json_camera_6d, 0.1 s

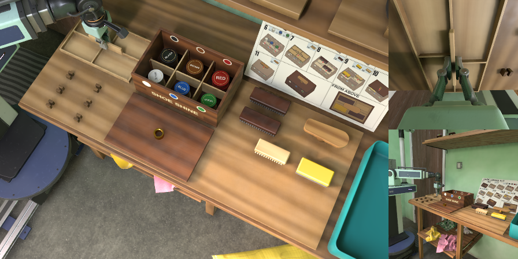R -279 -273 1389, 3 35 93, -46 83 -30, 7. Base. Camera 1236, -2 -36 -93
{"arm": {"position": [-0.279, -0.273, 1.389], "rotation": [0.887, 0.423, -0.185, -0.461, 0.834, -0.304], "gripper": 0.007}, "base": [0.000, 0.000, 0.000]}

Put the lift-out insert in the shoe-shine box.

{"arm": {"position": [-0.279, -0.277, 1.379], "rotation": [0.887, 0.423, -0.185, -0.461, 0.834, -0.303], "gripper": 0.000}, "base": [0.000, 0.000, 0.000]}
